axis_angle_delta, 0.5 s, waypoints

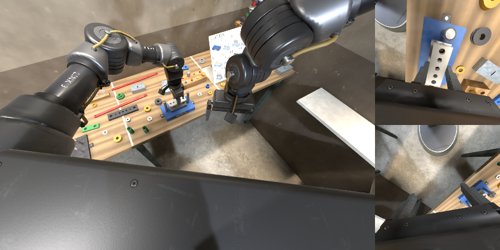R 375 -96 298, 0 0 -100, 0 100 0, 110. L 605 130 90, 0 0 -100, 82 57 0, 40. Base. Camera 116 8 697, 48 6 -88, 12 -99 0

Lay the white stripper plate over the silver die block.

right position: 0.0 0.0 0.0
left position: -0.2 0.1 0.0; rotation: 0.99 0.11 0.03 0.5; gripper: 0.0
